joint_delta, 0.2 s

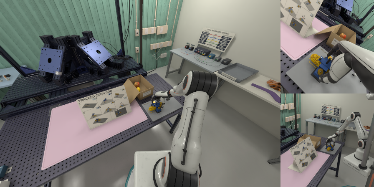R joints 19 39 101 -108 -53 94, 632 -35 77, -13 16 -98, 76 65 0, 62, tips 19 9 176, 22 124 178, 9 62 105, -14 58 94, -30 55 84. Torso joints 579. Base. Camera 24 153 848, 71 -2 -71, -3 -100 0

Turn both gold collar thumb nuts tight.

R495461576578611470497t502503500i499498499m500500499r500501499l500500500 B500500500
